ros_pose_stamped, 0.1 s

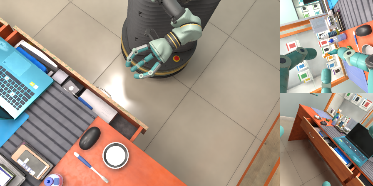R 451 -125 401, 2 99 -12, 100 -2 -2, 142, tips 0 -82 147, 71 41 147, -71 41 147. L 326 580 431, 84 40 -35, -17 -42 -89, 40, tips 0 30 147, 23 -14 147, -23 -13 147. Camera 437 941 1321, -13 -29 -95, -99 14 9
right_pose: {position: {x: 0.4514, y: -0.1250, z: 0.4009}, orientation: {x: -0.540, y: -0.518, z: -0.469, w: 0.469}}
right_gripper: {position: 0.1421}
right_thumb: {thumb_x: 0.0000, thumb_y: -0.0818, thumb_z: 0.1467}
right_index: {index_x: 0.0707, index_y: 0.0408, index_z: 0.1468}
right_middle: {middle_x: -0.0707, middle_y: 0.0408, middle_z: 0.1468}
left_pose: {position: {x: 0.3260, y: 0.5796, z: 0.4315}, orientation: {x: -0.754, y: 0.327, z: -0.373, w: 0.430}}
left_gripper: {position: 0.0395}
left_thumb: {thumb_x: 0.0000, thumb_y: 0.0298, thumb_z: 0.1470}
left_index: {index_x: 0.0231, index_y: -0.0135, index_z: 0.1470}
left_middle: {middle_x: -0.0232, middle_y: -0.0133, middle_z: 0.1470}

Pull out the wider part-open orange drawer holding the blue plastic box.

right_pose: {position: {x: 0.4516, y: -0.1251, z: 0.4008}, orientation: {x: -0.540, y: -0.519, z: -0.469, w: 0.469}}
left_pose: {position: {x: 0.3468, y: 0.5667, z: 0.3892}, orientation: {x: -0.730, y: 0.427, z: -0.316, w: 0.430}}
left_gripper: {position: 0.0318}
left_thumb: {thumb_x: 0.0000, thumb_y: 0.0238, thumb_z: 0.1453}
left_index: {index_x: 0.0174, index_y: -0.0102, index_z: 0.1445}
left_middle: {middle_x: -0.0171, middle_y: -0.0096, middle_z: 0.1445}
